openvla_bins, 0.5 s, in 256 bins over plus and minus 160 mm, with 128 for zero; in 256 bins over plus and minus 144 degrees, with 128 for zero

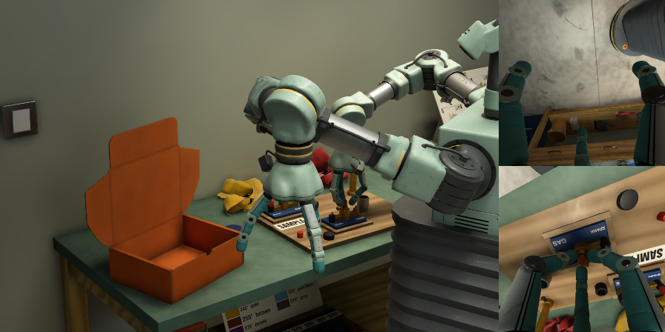R 255 90 2219, 0 94 33, -97 -9 25, 19, tips 0 -18 146, 15 9 146, -16 9 147. L 70 130 1363, 0 94 33, 53 -28 80, 142, tips 0 82 147, 71 -41 147, -71 -41 147. Base. Camera 913, 0 -94 -33

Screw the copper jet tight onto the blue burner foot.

127 127 127 128 130 129 17 128 131 128 125 126 128 132 126 128 128 128 128 128 128 128 255 128 128 128 128 128 128 128 128 128 128 128 128
